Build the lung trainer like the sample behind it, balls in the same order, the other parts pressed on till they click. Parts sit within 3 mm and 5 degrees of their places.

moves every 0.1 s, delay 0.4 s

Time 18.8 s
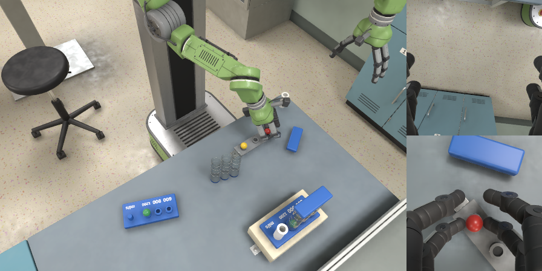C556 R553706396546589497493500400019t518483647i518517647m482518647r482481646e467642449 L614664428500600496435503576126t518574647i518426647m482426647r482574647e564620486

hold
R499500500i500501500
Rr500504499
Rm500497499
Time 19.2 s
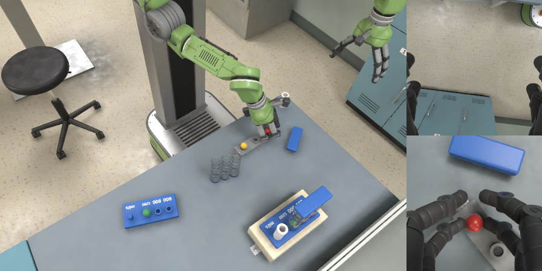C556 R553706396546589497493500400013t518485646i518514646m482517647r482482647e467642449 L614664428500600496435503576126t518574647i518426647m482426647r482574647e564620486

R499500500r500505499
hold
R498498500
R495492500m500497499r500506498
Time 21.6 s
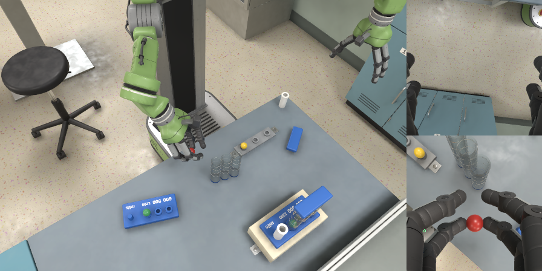C556 R489681359547587488475501403016t518484647i518516647m482517647r482483647e454638442 L614664428500600496435503576126t518574647i518426647m482426647r482574647e564620486

R473520461500504500500
R481532473499504500500
R489539485499504500500m500492498
R495535495r500508497
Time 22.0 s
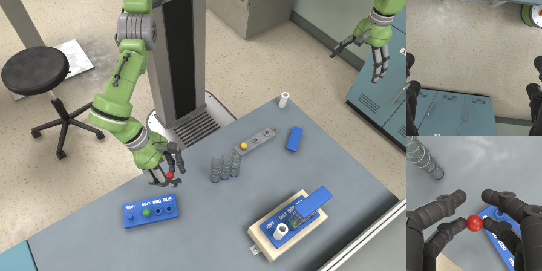C556 R476680339547587485469500405016t518484647i518516647m482517646r482483647e450633425 L614664428500600496435503576126t518574647i518426647m482426647r482574647e563620486

R499523500
R501512503
Rr500508497
R501500502m500491497
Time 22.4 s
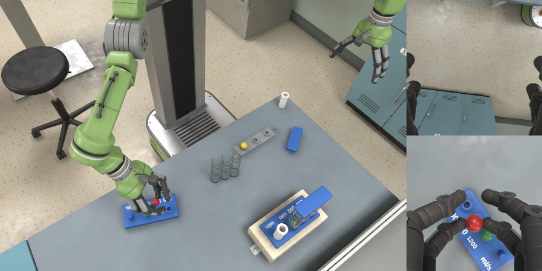C556 R467692326547587483464501407016t518484647i518516647m482516646r482483647e446628413 L614664428500600496435503576126t518574647i518426647m482426647r482574647e563620486

hold
Rr500508497
hold
R501498501r500509497
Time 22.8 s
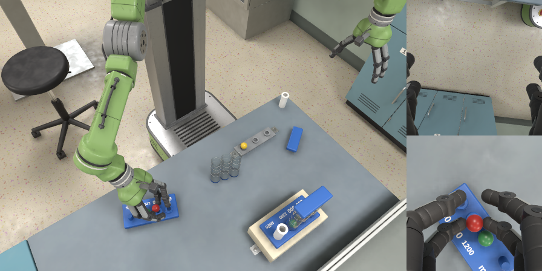C556 R466699326546587482464501407016t518484647i518516647m482517647r482483647e446629412 L614664428500600496435503576126t518574647i518426647m482426647r482574647e563620486

hold
hold
R501499502
Rm500490497
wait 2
R500504502m500490496
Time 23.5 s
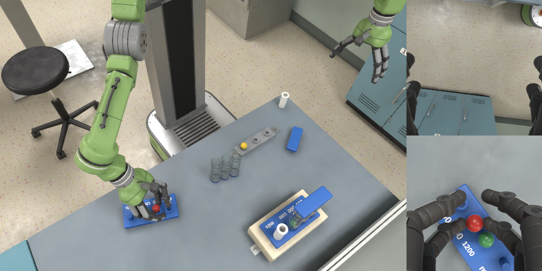C556 R467699325546587482463500407016t518484647i518516647m482517647r482483647e447629412 L614664428500600496435503576126t518574647i518426647m482426647r482574647e563620486

R500510502r500510497
R500510502
R500508502t500497500i500503500m500493497r500507497
R500504501t500494500i500506500m500497497r500504497
Rm500498497r500503497
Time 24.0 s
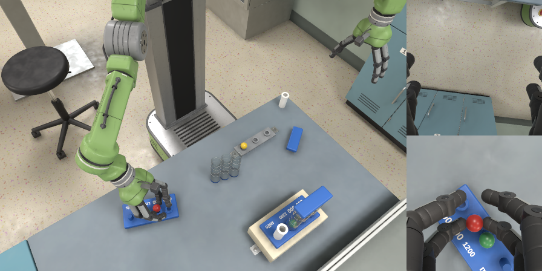C556 R467700326546587482463500407016t518484647i518516647m482516647r482483647e447629412 L614664428500600496435503576126t518574647i518426647m482426647r482574647e563620486

Rm500499498r500502498
Rm500499499r500501499
R500499502m500500499
Rm500501500r500499500
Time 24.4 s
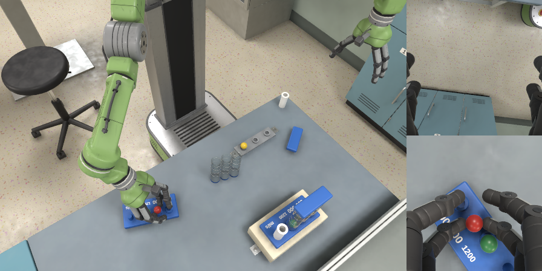C556 R467704326546587482464500407021t518482647i518518647m482517646r482483646e446628411 L614664428500600496435503576126t518574647i518426647m482426647r482574647e563620486

hold
Rm500501501r500499501
Rm500502501r500498501
Rm500502501r500497501
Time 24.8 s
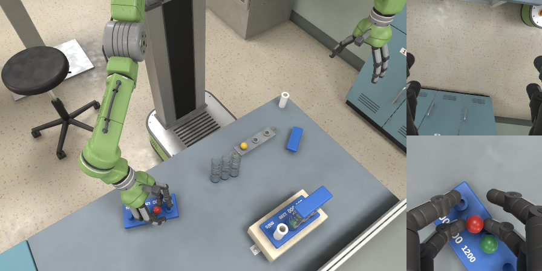C556 R467704326546587482463500407028t518478647i518522647m482518645r482482645e446629411 L614664428500600496435503576126t518574647i518426647m482426647r482574647e563620486

R500494501m500502501
R500486501
R503475503
R507463507500499501500
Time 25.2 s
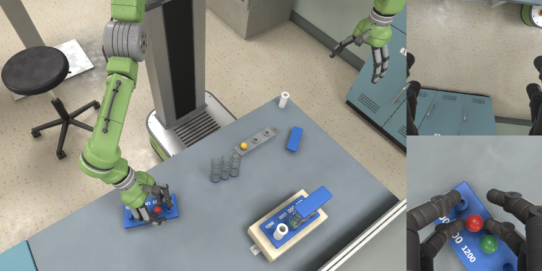C556 R467704326546587482463500407028t518478647i518522647m482520646r482481646e446629411 L614664428500600496435503576126t518574647i518426647m482426647r482574647e563620486

R515458514500497501500
R524461522500496501500
R533469529500496500500
R539478533501496500500
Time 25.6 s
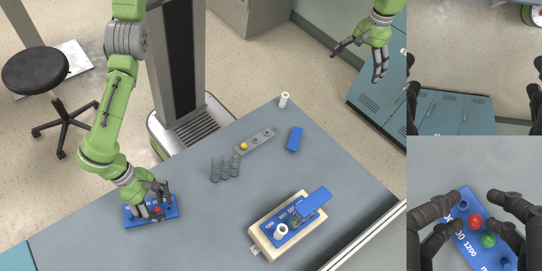C556 R468697326546587482463500407028t518478647i518522647m482521646r482479646e447629413 L614664428500600496435503576126t518574647i518426647m482426647r482574647e563620486

R541485535501496500500
R542489536501495500500
R541490537501495500500
R541490536501496500500
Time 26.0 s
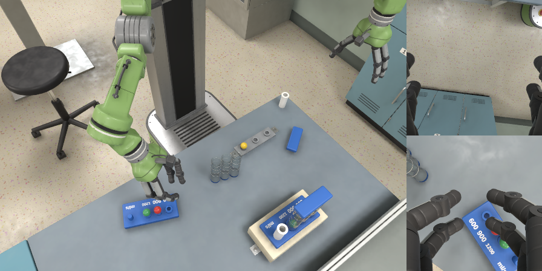C556 R478682336545588484468499405028t518478647i518522647m482521646r482479646e451632422 L614664428500600496435503576126t518574647i518426647m482426647r482574647e563620486

R541491536500496500500
R542491536500496500500
R542491537501495500500
R541492536501495501500
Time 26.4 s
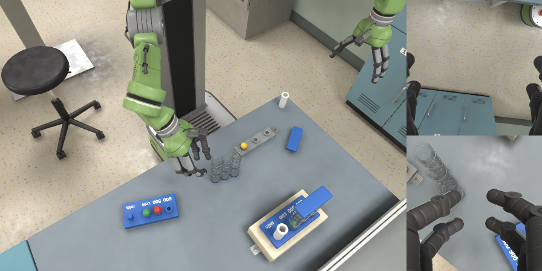C556 R496677350545588487474499404028t518478647i518522647m482521646r482479646e456634433 L614664428500600496435503576126t518574647i518426647m482426647r482574647e563620486

R540497535501496500500
R540506535501496500500
R535519531500496500500
R526534524500496500500
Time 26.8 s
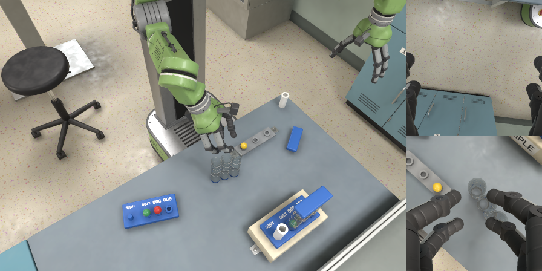C556 R514673366545589490479499402028t518478647i518522647m482521646r482479646e459635442 L614664428500600496435503576126t518574647i518426647m482426647r482574647e563620486

R516543515501496500500
R507546507500496500500
R501541503
R499530501500499500500
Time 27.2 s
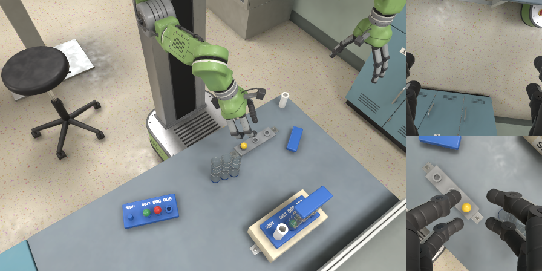C556 R530678379544589492485499401028t518478647i518522647m482521646r482479646e461636448 L614664428500600496435503576126t518574647i518426647m482426647r482574647e564620486

R499516500
R499506500
hold
hold
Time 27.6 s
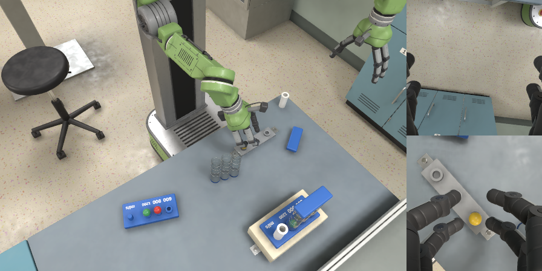C556 R533696382544590495489500401028t518478647i518522647m482521646r482479646e461639449 L614664428500600496435503576126t518574647i518426647m482426647r482574647e563620486

hold
hold
hold
R498500500
hold
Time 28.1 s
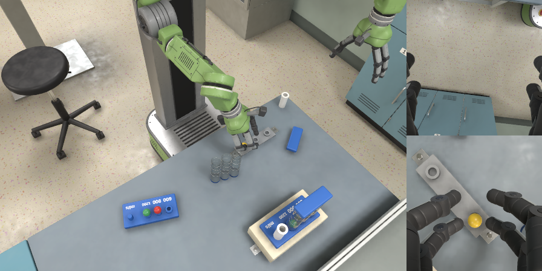C556 R533699382544590495489500401028t518478647i518522647m482521646r482479646e462640449 L614664428500600496435503576126t518574647i518426647m482426647r482574647e563620486

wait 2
R499507501
R500515501
R500516501
R500511501t500503500i500497500m500498500r500502500
